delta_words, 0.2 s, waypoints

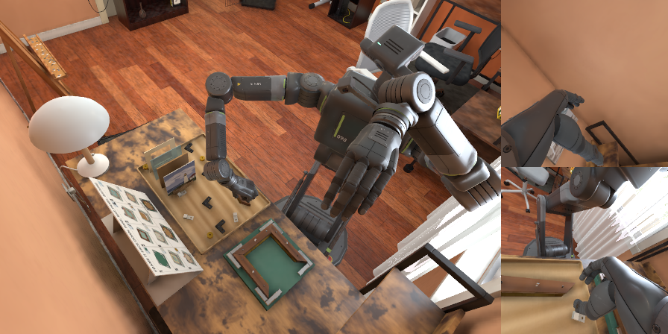R 60 1054 624, 0 100 -1, 100 0 5, 37, tips 15 21 124, 24 73 125, 7 73 125, -10 40 66, -21 39 60. L 184 435 267, -33 81 -49, 46 59 67, 96, tips 15 12 123, 21 -106 124, 4 -106 125, -13 -107 122, -28 -104 102. Base. Camera 1145, 7 81 59, 100 -8 0

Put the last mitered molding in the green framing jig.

R left 13 up 1 away 55 ccw 17 close 1t500500500i500500500m500500500l500500500 L right 0 tipaway 0 B501500500
